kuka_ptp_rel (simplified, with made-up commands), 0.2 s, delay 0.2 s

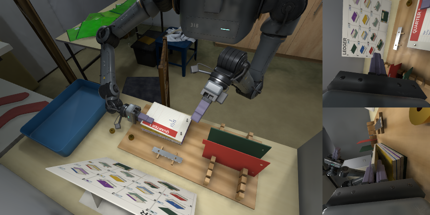R joints 46 52 -81 83 -21 54 -54, 461 -139 65, -1 99 -14, 0 -14 -99, 10. L joints 10 0 -23 134 3 -94 104, 495 78 259, 72 -25 -65, -67 0 -74, 0. Torso joints 412. Base. Camera 817 141 704, -55 -33 -77, -43 90 -7

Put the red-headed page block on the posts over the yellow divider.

R: PTP_REL {A1 -0.07, A2 0.08, A3 0.01, A4 0.10, A5 0.02, A6 -0.02, A7 -0.02}
R: GRIP(26.9)
L: GRIP(0.1)
